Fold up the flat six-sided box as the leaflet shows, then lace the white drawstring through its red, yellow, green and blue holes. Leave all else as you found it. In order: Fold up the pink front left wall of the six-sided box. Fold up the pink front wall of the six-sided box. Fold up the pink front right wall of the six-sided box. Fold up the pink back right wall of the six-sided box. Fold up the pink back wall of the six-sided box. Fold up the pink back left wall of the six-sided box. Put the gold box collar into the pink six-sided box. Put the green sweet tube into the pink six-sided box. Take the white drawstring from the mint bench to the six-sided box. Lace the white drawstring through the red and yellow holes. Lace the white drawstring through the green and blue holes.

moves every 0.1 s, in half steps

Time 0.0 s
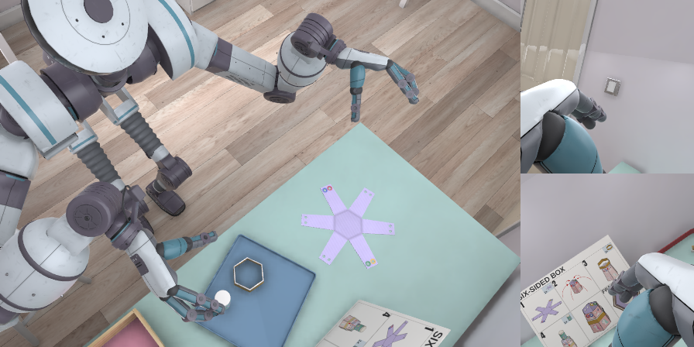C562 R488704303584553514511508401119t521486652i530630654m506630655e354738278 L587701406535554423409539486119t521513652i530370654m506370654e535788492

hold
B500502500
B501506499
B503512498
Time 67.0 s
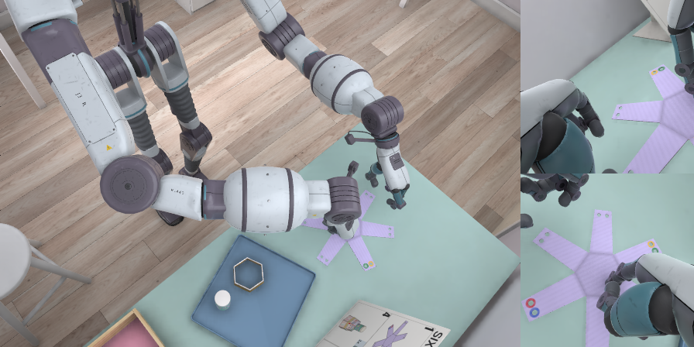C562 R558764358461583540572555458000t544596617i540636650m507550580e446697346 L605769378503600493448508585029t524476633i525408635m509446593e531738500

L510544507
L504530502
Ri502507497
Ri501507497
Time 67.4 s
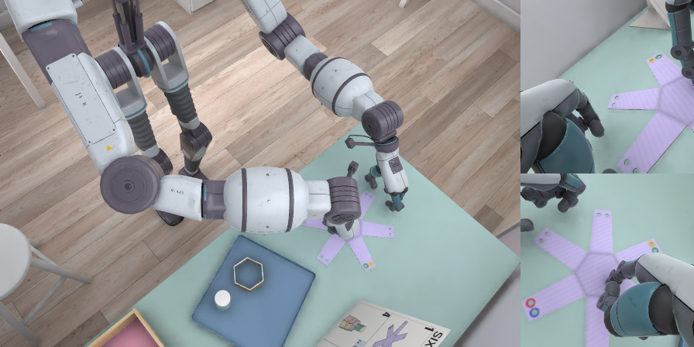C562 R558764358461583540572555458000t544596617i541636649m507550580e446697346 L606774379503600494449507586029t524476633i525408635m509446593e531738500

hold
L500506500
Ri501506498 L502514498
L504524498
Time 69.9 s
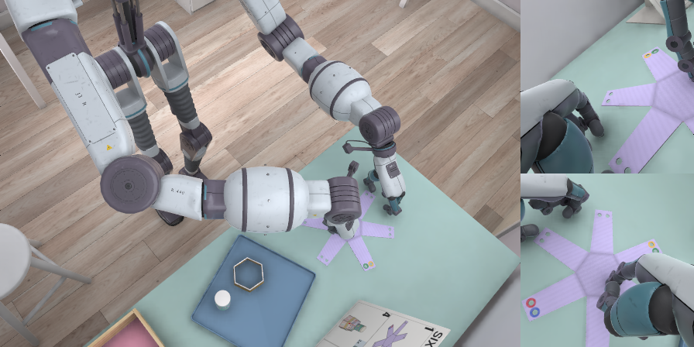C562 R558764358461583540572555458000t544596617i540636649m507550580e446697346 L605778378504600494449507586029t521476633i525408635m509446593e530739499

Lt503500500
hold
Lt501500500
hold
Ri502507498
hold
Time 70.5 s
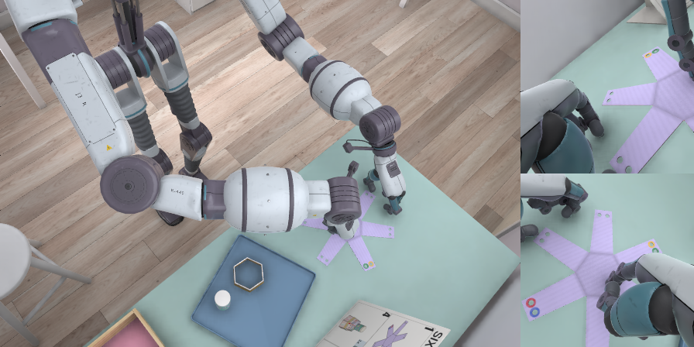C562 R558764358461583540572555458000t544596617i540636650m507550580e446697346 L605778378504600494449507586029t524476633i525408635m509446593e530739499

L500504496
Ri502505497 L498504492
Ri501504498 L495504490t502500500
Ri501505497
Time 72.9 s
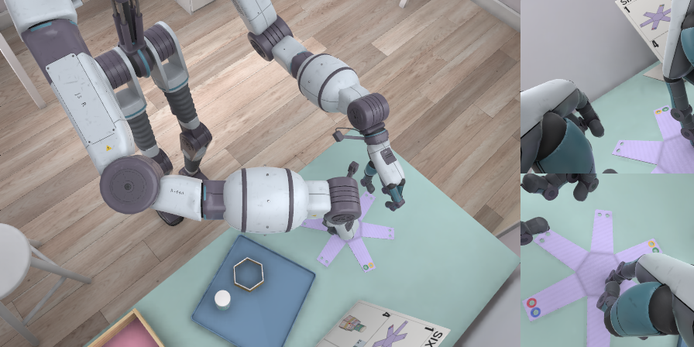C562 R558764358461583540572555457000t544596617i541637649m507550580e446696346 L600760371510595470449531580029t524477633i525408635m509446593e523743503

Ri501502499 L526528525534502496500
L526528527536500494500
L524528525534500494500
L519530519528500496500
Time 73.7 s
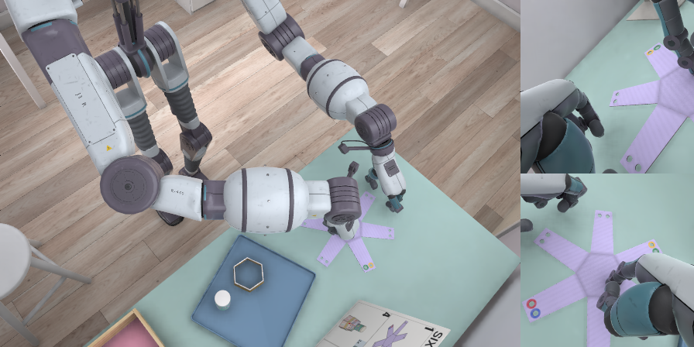C562 R559764358461583540572555457000t544596617i540637649m507550580e446697346 L606773379514599500450507586029t524477633i525408635m509446593e531739499

Ri502502500
R498510504
hold
L502504500
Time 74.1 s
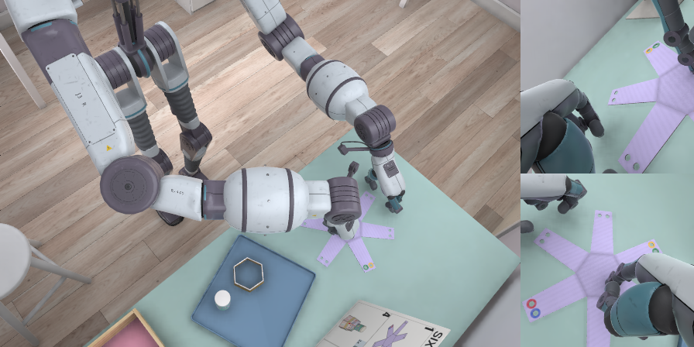C562 R558764358461583540572555457000t544596617i540636650m507550580e446696346 L606775379514599500450507586029t524477633i525408635m509446593e530739499

Ri502503498 L502508496
L502514492
L502512494
Ri502502499
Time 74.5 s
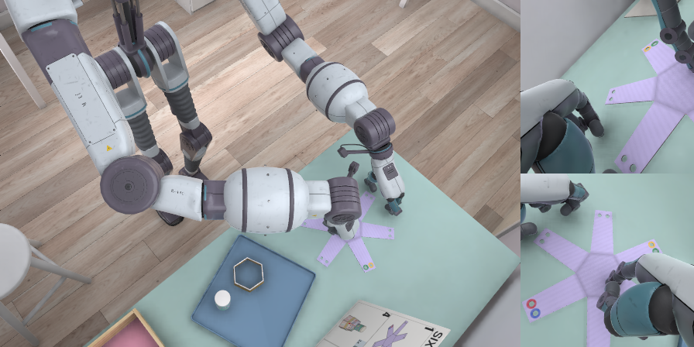C562 R559764358461583540572555457000t544596617i540637649m507550580e446696346 L606777378514599500450507586029t524477633i525408635m509446593e530739498

L500502500
hold
hold
L502502498
L502504498
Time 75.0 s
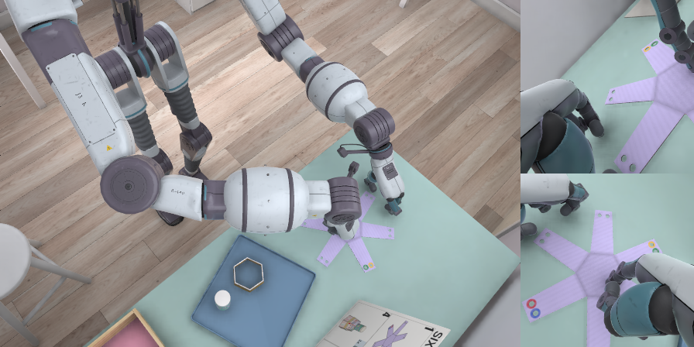C562 R559764358461583540572555457000t544596617i540637649m507550580e446696346 L606777378514599500450507586029t524477633i525408635m509446593e530739498

Ri501501500 L502508498
L500510500
L500510500
L502512500
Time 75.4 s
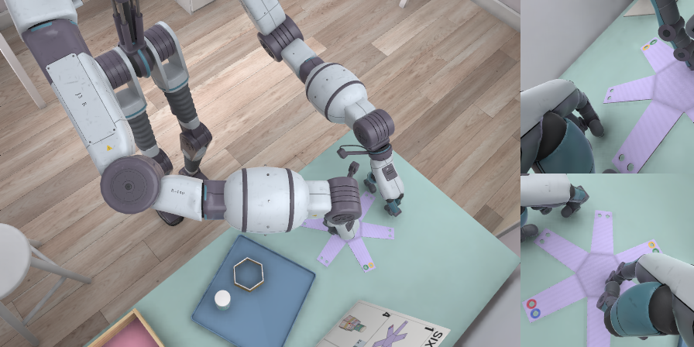C562 R559764358461583540572555457000t544596617i540636650m507550580e446696346 L606778378514599500450507586029t524476633i525408635m509446593e530739498

L502502500
Ri502501500 Lt500500501
hold
hold
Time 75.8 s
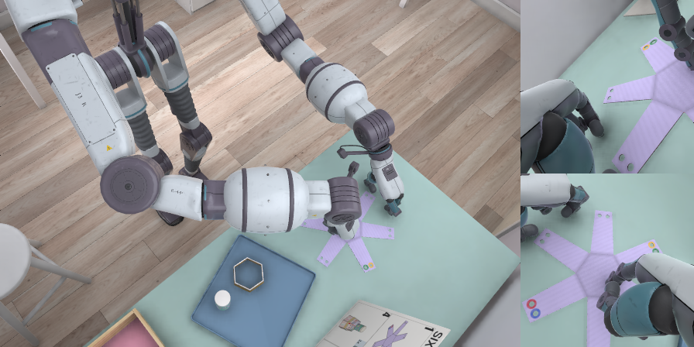C562 R559764358461583540572555457000t544596617i540636650m507550580e446696346 L606778378514599500450507586029t524476633i525408635m509446593e530739498

Ri502502499
Ri502503499
hold
L498502496
Ri502501499 L496502492
L495502490
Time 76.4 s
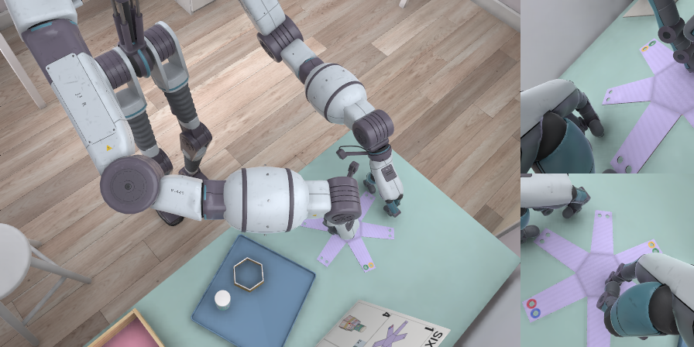C562 R559764358461583540572555457000t544596617i540636650m507550580e446696346 L606778377514599500450507586029t524476633i525408635m509446593e530739498

Ri502501498 L495504488
Ri502502498 L493504488
L504502504
Ri502500500
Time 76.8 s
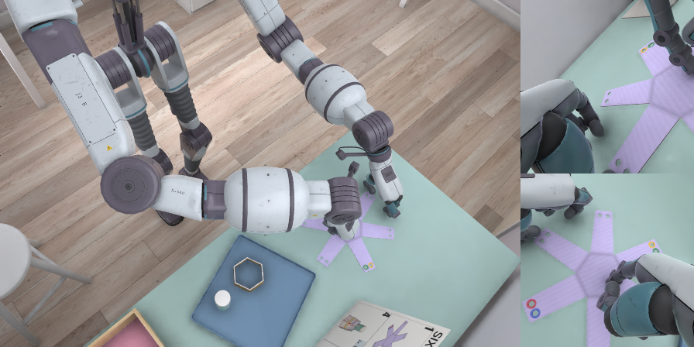C562 R559764358461583540572555457000t544596617i540637649m507550580e446696346 L606778377514599500450507586029t524476633i525408635m509446593e530739497

hold
Lt501500500
hold
Ri501500501
Ri501499501 L500502498
Ri501500501 L498504496
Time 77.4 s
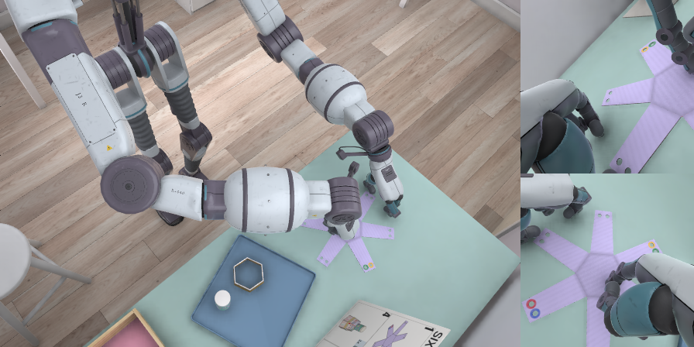C562 R559764358461583540572555457000t544596617i540636650m507550580e446696346 L606778377514599500450507586029t524476633i525408635m509446593e530739498

L496502494
L496502494
Ri502501499 L498500494
Ri502502499 L498498494
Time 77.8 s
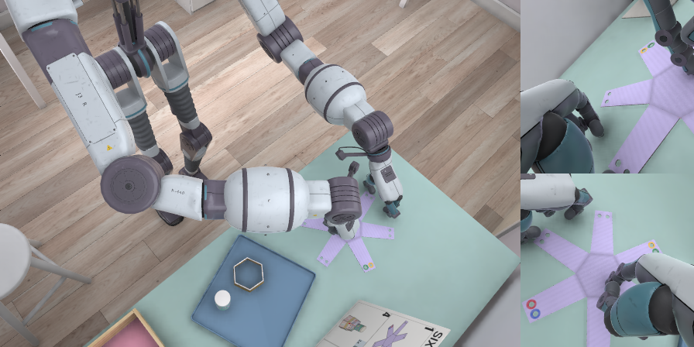C562 R559764358461583540572555457000t544596617i540636650m507550580e446696346 L605777376514599500450507586030t523477634i525408635m509446593e530739497

L498494494t503499499
Ri502501499 L498490494
L498484494
L496478492500498498500t504499499
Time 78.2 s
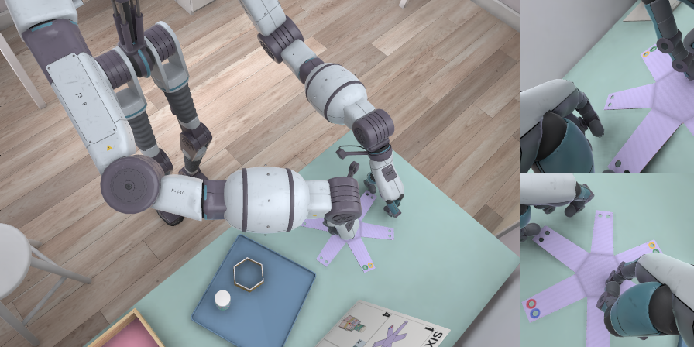C562 R559764358461583540572555457000t544596617i540636649m507550580e446696346 L605774376515599500450507586029t523476633i525408635m509446593e530739497

L494482492
Ri502501500
L496500494
Lt505499499
hold
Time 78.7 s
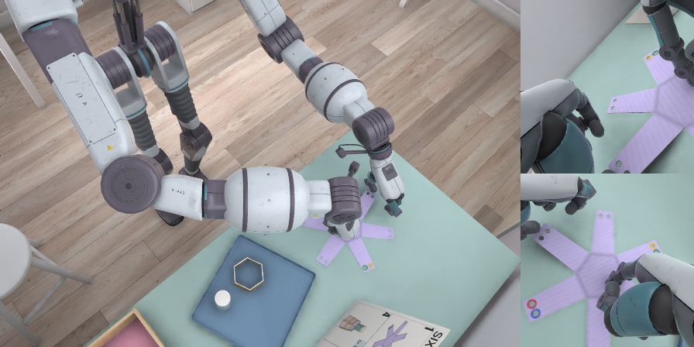C562 R559764358461583540572555457000t544596617i540636650m507550580e446696346 L605773376515599500450507586029t523476633i525408635m509446593e530739497

L496492492494500502500
L491476488482500503500
Ri502502499 L485462485472500504500t506500499
L481458481466500506500
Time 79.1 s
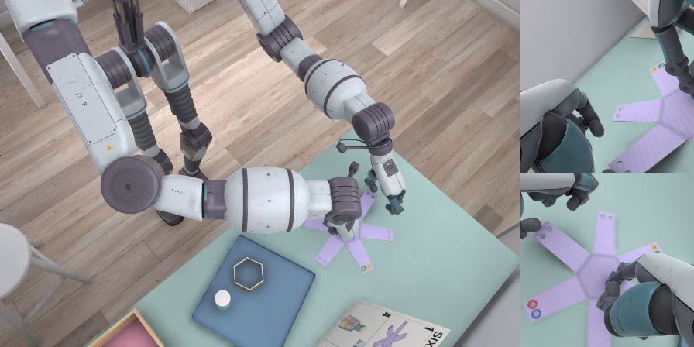C562 R559764358461583540572555457000t544596617i540635650m507550580e446696346 L604767374514599490451516585029t523476633i525408635m509446593e529740499

L476458475464498506500
R498510502i503503499 L474462471462496506500
L472468466464498506500t504500501
L472476464468498508500t502501502
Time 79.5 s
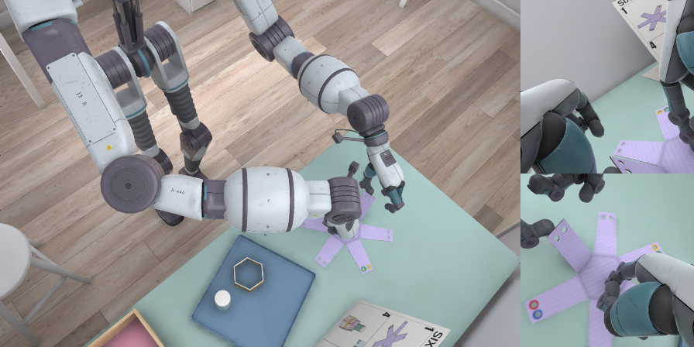C562 R558764358461583540572555457000t544596617i541635650m507550580e446697346 L598758367509593465449535579029t528476632i525408635m509446593e523743502

Ri502503499 L472478462473498512500t497500501
Ri501504499 L470486460477498513500t496500501
Ri500504499 L472494460481498513500
L472502462483500513500
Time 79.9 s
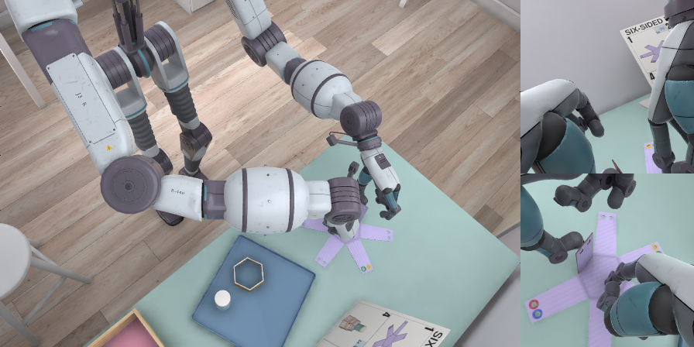C562 R558764358461583540572555457000t544596617i541636650m507550580e446696346 L591754358502586450445543571029t525476634i525408635m509446593e517746498

Ri500504498 L476510463483500513500
R498512502i500505498 L478516469485500511500
Ri500504498 L482522473488500509500
L483528477e504498502
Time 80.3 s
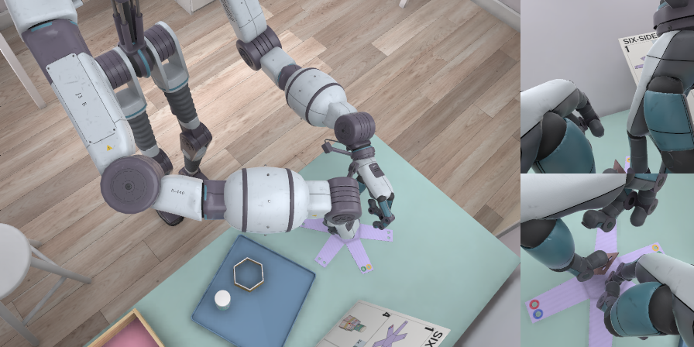C562 R559764358461583540572555458000t544596617i540636650m507550580e446696346 L586756351495580441441545567029t525476634i525408635m509446593e513747495

L487530481e512496507
L491530487e506498504
L493526490t500501500
L495524490
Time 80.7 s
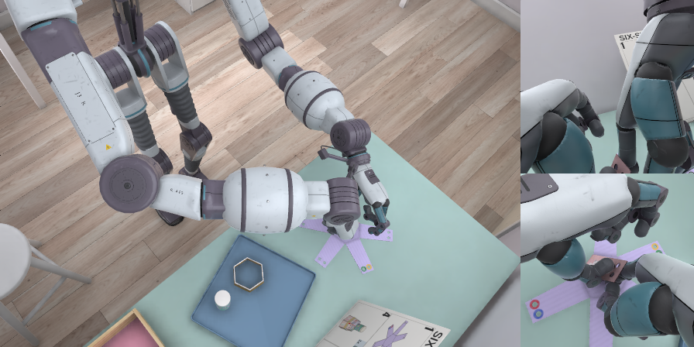C562 R558764358461582541572555457000t544596617i541637649m507550580e445697347 L584760349494580440441546567026t524473631i525408635m509446593e515746496

hold
Ri499502499 Lt501505503
R500512504 L498516492t501505504
Ri498502499 Lt501506504
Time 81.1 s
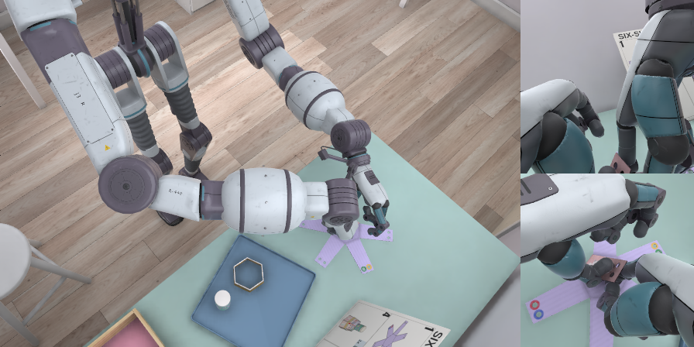C562 R558765358462582542572555457000t544596617i541637649m507550580e445697346 L584760349494580441441545567026t524473630i525408635m509446593e516746496

Ri498502500 Lt501506504
Lt501507505
Ri497501500
Lt501508505
